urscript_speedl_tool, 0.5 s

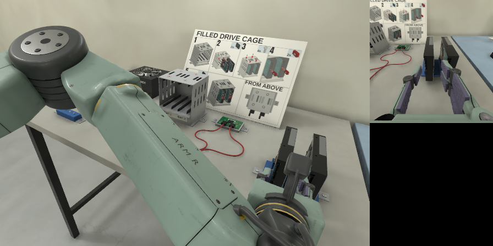R 190 276 269, 47 34 82, 87 0 -50, 44. Base. Camera 368, 2 51 86, 100 -4 0

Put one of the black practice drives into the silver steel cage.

speedl(in_tool([-0.003, -0.010, 0.093, 0.00, 0.00, 0.00]), a=5)
rq_move(164)
set_base([0.000, 0.000, 0.000])
